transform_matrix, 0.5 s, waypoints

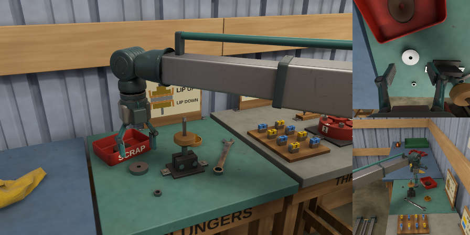R 620 -670 58, 0 0 -100, -100 -7 0, 72. Camera 743 -51 401, -33 -87 -38, -93 36 -2
matrix: 0.075 -0.997 -0.003 0.620 -0.997 -0.075 -0.003 -0.670 0.003 0.003 -1.000 0.058; gripper: 0.072

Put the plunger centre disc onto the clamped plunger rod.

matrix: 0.075 -0.997 -0.001 0.622 -0.997 -0.075 -0.004 -0.671 0.004 0.001 -1.000 0.005
